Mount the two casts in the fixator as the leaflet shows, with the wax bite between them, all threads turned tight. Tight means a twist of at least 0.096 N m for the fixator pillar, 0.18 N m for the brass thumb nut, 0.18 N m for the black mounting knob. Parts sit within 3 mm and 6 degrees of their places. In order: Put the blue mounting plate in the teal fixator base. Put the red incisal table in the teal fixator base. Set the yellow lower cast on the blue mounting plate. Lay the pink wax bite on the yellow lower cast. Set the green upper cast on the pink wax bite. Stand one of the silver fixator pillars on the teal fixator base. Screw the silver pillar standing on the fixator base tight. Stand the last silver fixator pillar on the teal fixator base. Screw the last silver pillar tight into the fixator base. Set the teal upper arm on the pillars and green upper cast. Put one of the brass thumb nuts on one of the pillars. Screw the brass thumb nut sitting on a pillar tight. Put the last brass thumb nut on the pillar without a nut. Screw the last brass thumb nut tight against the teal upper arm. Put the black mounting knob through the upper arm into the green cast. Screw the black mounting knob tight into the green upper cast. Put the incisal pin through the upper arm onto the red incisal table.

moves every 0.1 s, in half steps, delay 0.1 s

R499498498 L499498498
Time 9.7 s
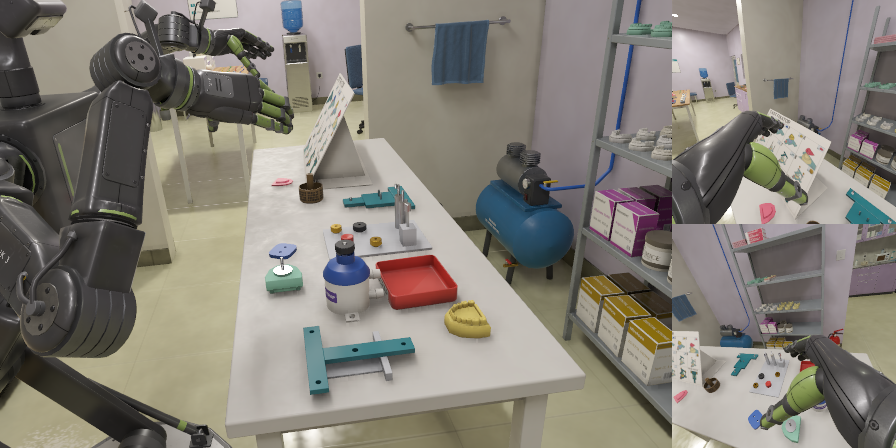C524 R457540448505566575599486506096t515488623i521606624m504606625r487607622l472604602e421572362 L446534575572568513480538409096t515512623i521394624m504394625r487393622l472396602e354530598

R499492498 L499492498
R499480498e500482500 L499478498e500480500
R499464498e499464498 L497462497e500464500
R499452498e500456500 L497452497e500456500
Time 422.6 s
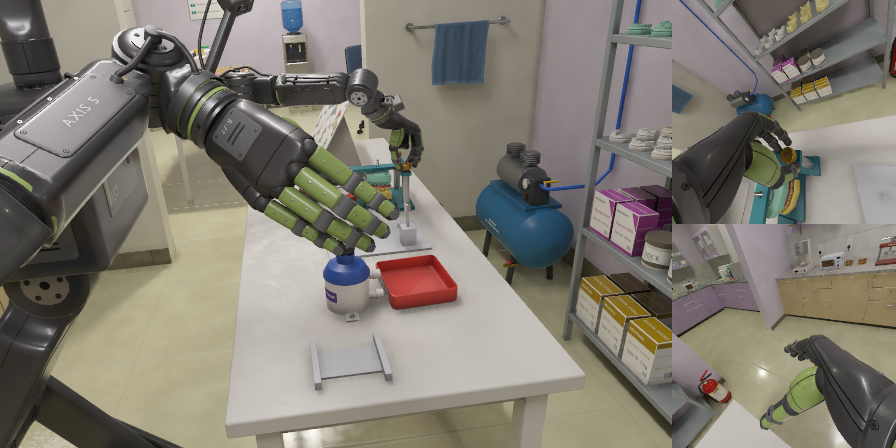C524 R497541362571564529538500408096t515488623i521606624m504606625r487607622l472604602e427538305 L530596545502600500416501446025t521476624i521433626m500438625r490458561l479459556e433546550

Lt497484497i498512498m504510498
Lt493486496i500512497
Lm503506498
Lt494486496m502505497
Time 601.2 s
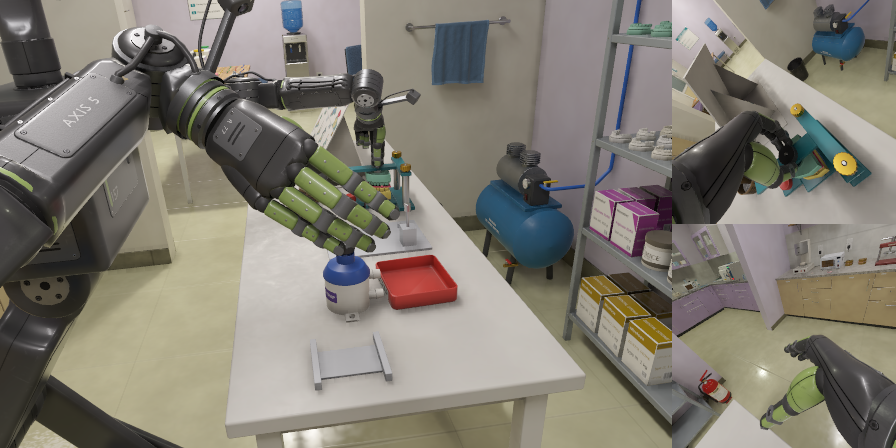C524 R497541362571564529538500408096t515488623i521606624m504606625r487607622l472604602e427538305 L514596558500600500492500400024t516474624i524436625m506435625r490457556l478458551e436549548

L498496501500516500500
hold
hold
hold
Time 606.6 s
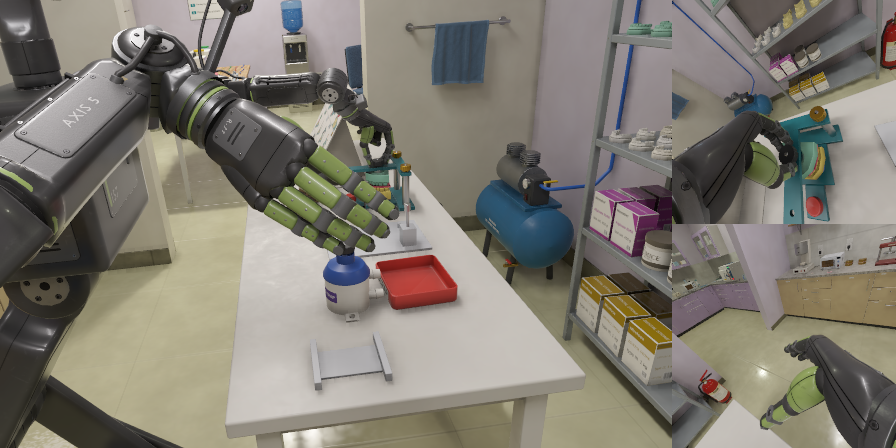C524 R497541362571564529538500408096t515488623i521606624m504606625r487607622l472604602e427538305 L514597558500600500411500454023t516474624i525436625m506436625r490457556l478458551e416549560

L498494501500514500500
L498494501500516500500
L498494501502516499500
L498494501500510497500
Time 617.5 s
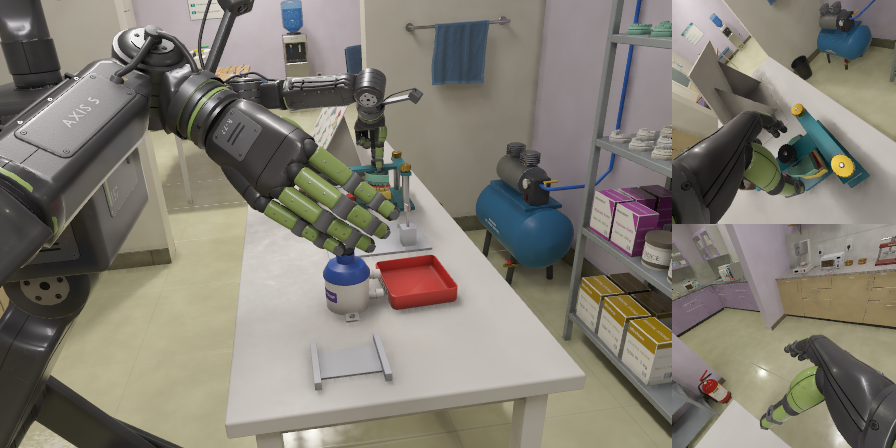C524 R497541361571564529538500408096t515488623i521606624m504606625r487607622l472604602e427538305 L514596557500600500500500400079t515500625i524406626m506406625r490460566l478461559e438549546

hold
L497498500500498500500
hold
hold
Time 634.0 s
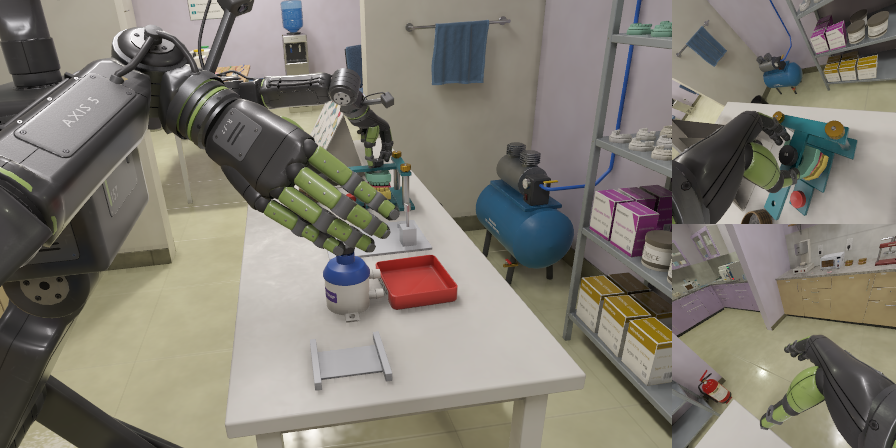C524 R497541362571564529538500408096t515488623i521606624m504606625r487607622l472604602e427538305 L514596558500600499441499419044t516483624i524424626m506423625r490459562l478460555e424549556

Lr500500502l501500502
Lr500500502l501500502
Lr500500502
Ll500500502
Lr500501501
hold
L497498500
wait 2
L497476500t500495500i500506499m500505500
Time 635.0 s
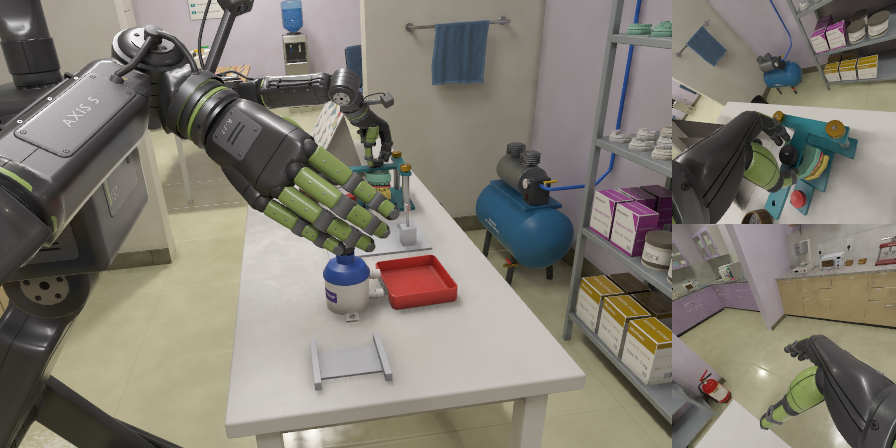C524 R497541362571564529538500408096t515488623i521606624m504606625r487607622l472604602e427538305 L514596558500600499441499419043t515482624i523424626m507424625r490460566l478461559e424549556

L497452497502502499500
L498434478507504489500i500504500
L502430458509508480500t500497500i500501500e492480506
L504438438513510474500t501487497i500506499m500506498r500500498l501500499e495484504
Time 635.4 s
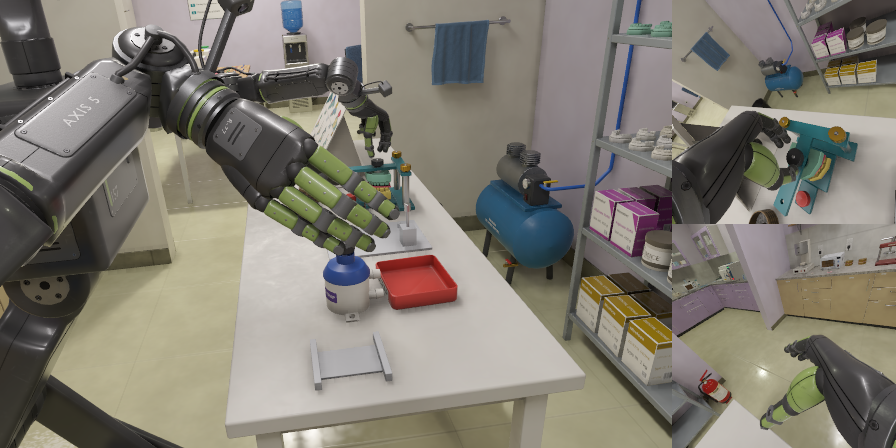C524 R497541362571564529538500408096t515488623i521606624m504606625r487607622l472604602e427538305 L514588556503600502440503420034t515478624i523429625m507429625r490460566l478461559e423547557

L505450427513510472500t500496500i500502500m500502500r501500500l501500500
L508460417512512470500t500503501i500499501m500499501r500500501l500500501
L508466414512512470500i500497501m500497501l500500501
L508474414509512470500
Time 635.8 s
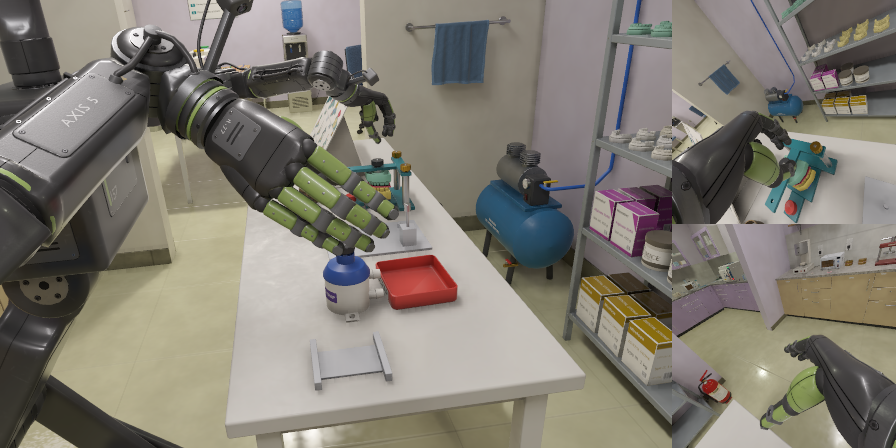C524 R496541362571564529538500408096t515488623i521606624m504606625r487607622l472604602e427538305 L517576541525596510436524427026t515473624i523432625m507431625r490460566l479461559e423545557

L510480413506514472500e523508484
Re500498500 L512486413501514492500e538494477
L517492412494514512500
L520496413493512526500
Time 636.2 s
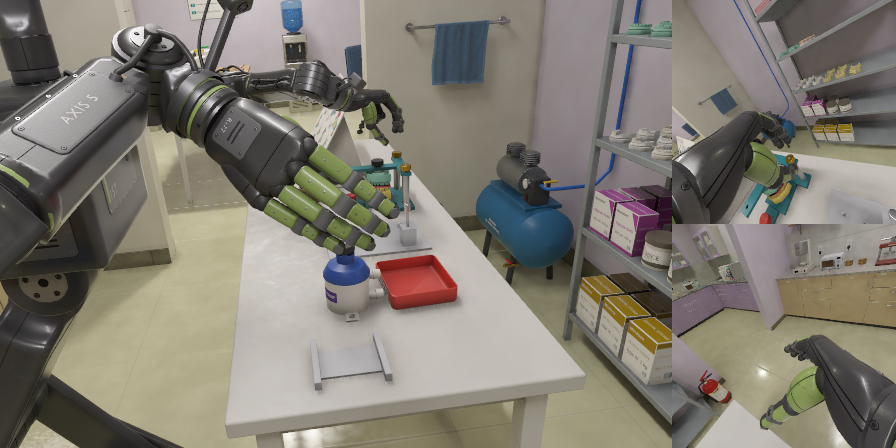C524 R497541362571564529538500408096t515488623i521606624m504606625r487607622l472604602e426537305 L520571521542590510434538435032t515477625i523430626m507430625r490460566l479461559e429546554

L520498413492512532500
L518514414494512533500
L517528422495514532500
L513554446497514531500
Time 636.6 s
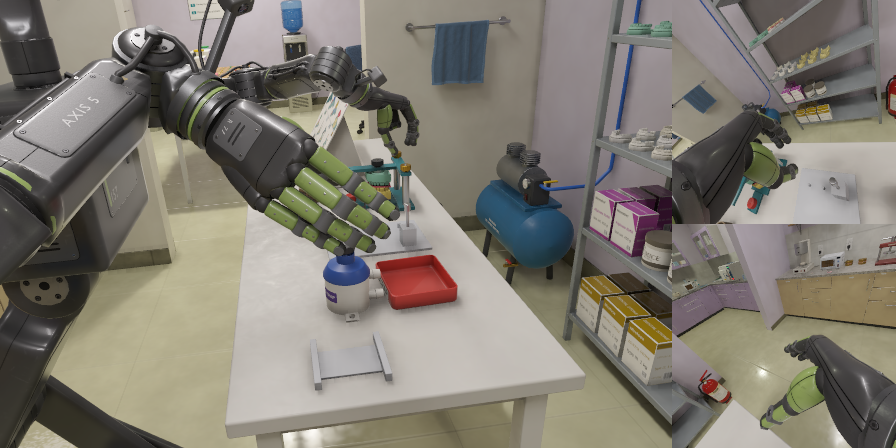C524 R497541361571564529538500408096t515488623i521606624m504606625r487607622l472604602e427537305 L524573501521598503423518439032t515477625i523430626m507430625r490460566l479461559e443544541

L507574471498512530500e525518464
Re503502500 L502572490499506518500e512518483
L500554500499502506500
L497528503
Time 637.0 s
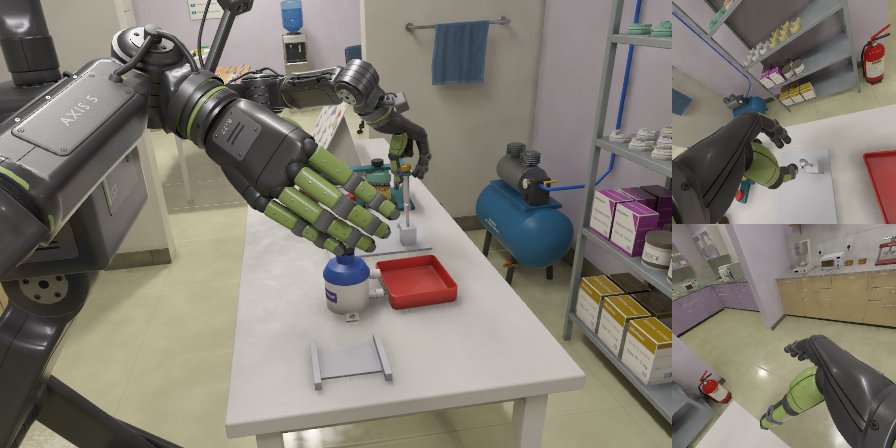C524 R497541361571564529538500408096t515488623i521606624m504606625r487607622l472604602e426537305 L526587493500600500416500446032t515477625i523430626m507430625r490460566l479461559e449547533

hold
hold
L498500501
hold
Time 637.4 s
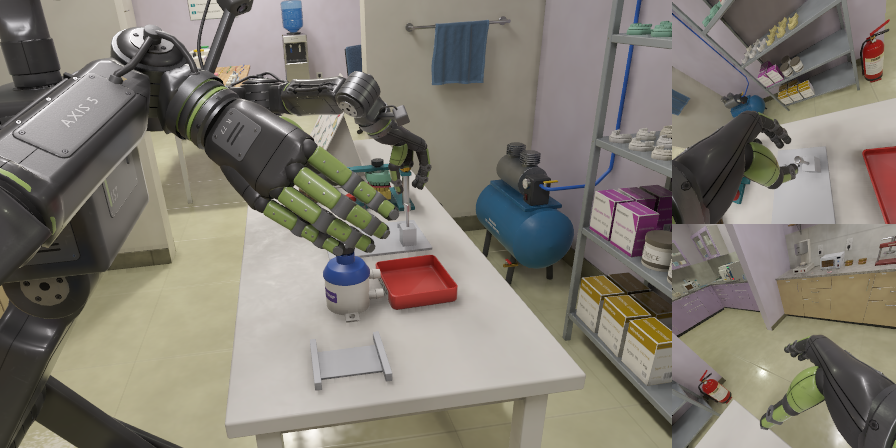C524 R496541361571564529538500408096t515488623i521606624m504606625r487607622l472604602e427538305 L525591493500600500416500446032t515477625i523430626m507430625r490460566l479461559e449549533

hold
hold
L498498504
hold
hold
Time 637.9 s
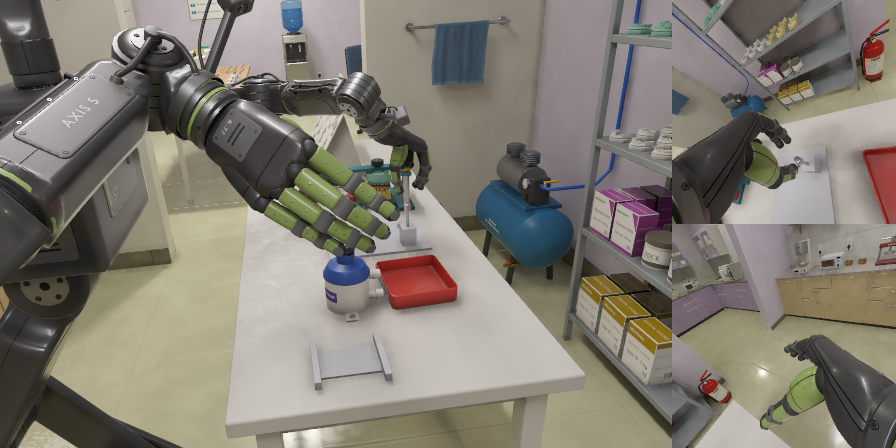C524 R497541361571564529538500408096t515488623i521606624m504606625r487607622l472604602e427538305 L526591493500600500416500446032t515477625i523430626m507430625r490460566l479461559e449549533

hold
L495510504
L493524503
L494536505
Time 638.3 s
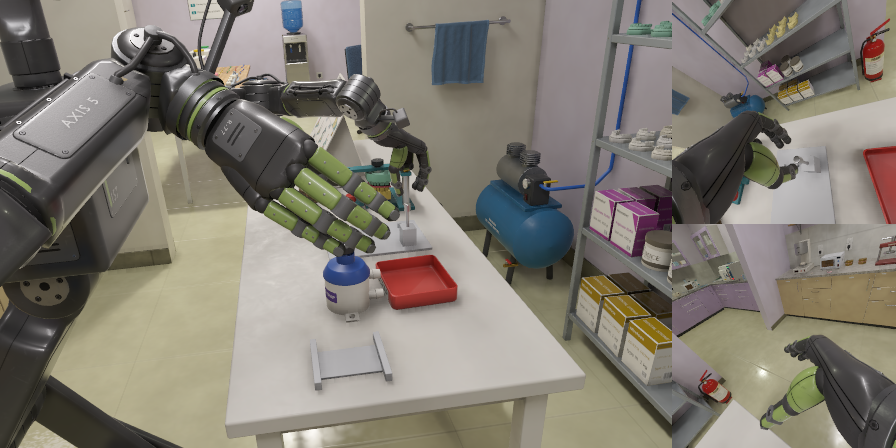C524 R497541361571564529538500408096t515488623i521606624m504606625r487607622l472604602e427538305 L525593493500600500416500446032t515477625i523430626m507430625r490460566l479461559e449549534

L495540504
L497538503
L497526503
L498514501
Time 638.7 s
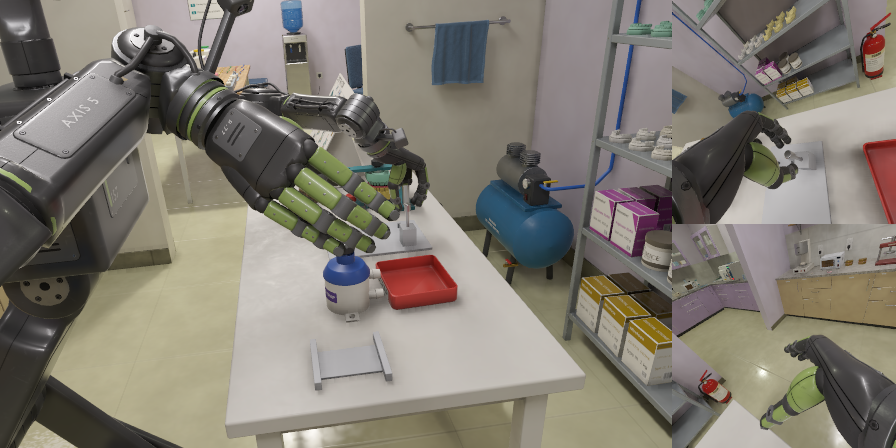C524 R497541361571564529538500408096t515488623i521606624m504606625r487607622l472604602e427538305 L525602494500600500416500446032t515477625i523430626m507430625r490460566l479461559e448554534

L498502501
hold
hold
Lt500493500i500506500m500505500
hold
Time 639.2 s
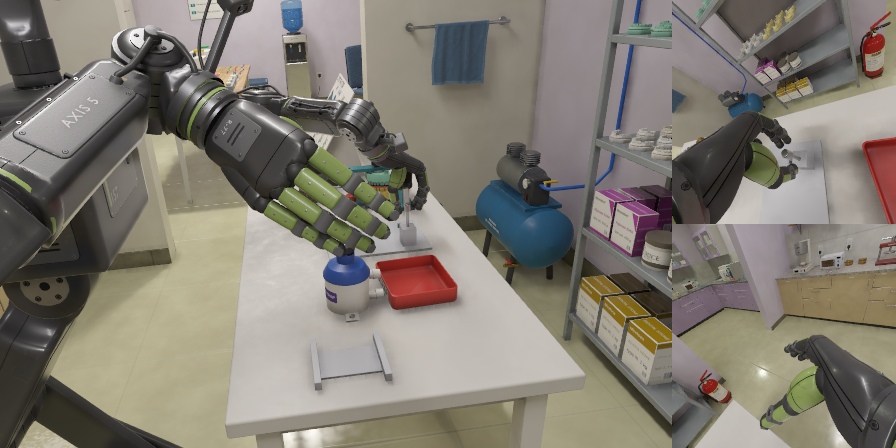C524 R497541361571564529538500408096t515488623i521606624m504606625r487607622l472604602e427538305 L525603494500600500416500446032t515477625i523430626m507430625r490460566l479461559e448555534

Lt500494500i500506500m500505500
Lt500495500i500506500m500505500
Lt500496500i500506500m500505500
Lt500495500i500507500m500505500
